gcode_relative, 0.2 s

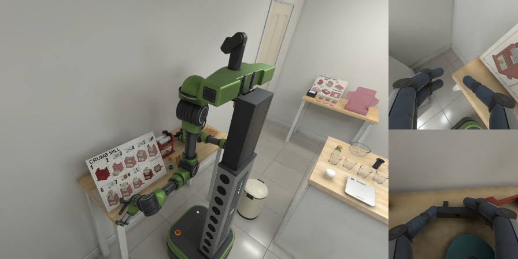R 519 -159 17, 92 -18 -34, -14 -98 13, 51, tips 0 -33 144, 12 25 144, -12 45 147. L 170 592 46, 41 50 -77, 78 -63 0, 32, tips 0 25 145, 12 -24 146, -12 -24 147. Base. Camera -421 886 981, 49 -69 -53, -76 -64 11

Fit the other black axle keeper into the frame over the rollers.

T1 G91 G1 X-0.2 Y0.2 Z1.7 A0.0 B0.0 C0.0 S19.6
T1 M100 (thumb) 0.0 -10.8 5.2
T1 M100 (index) 0.0 5.9 2.6
T1 M100 (middle) 0.0 5.3 1.6
T2 G91 G1 X0.0 Y0.0 Z0.0 A0.0 B0.0 C0.0 S32.0
